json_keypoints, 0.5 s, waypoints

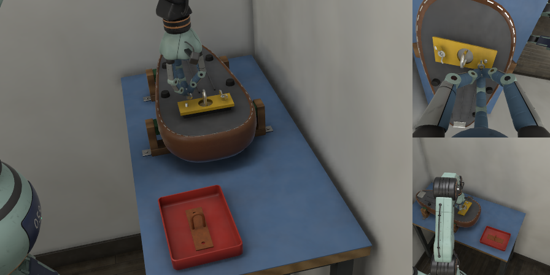R 438 185 172, 0 0 -100, -95 31 0, 0, tips 0 -8 146, 7 4 147, -6 3 146. Base. Camera 342 -883 767, 10 82 -57, 98 -19 -10
{"arm": {"points": [437.1, 185.4, 291.8, 447.1, 182.3, 171.9, 428.0, 188.4, 171.8], "thumb": [0.0, -7.7, 146.4], "index": [7.5, 4.2, 146.9], "middle": [-6.1, 3.2, 145.9]}, "base": [0.0, 0.0, 0.000]}

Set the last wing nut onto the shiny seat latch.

{"arm": {"points": [427.6, 184.0, 277.2, 437.5, 180.7, 157.3, 418.2, 186.9, 157.2], "thumb": [0.0, 1.0, 141.8], "index": [-2.8, -5.4, 139.8], "middle": [1.8, -1.0, 141.5]}, "base": [-0.2, 0.1, 0.000]}
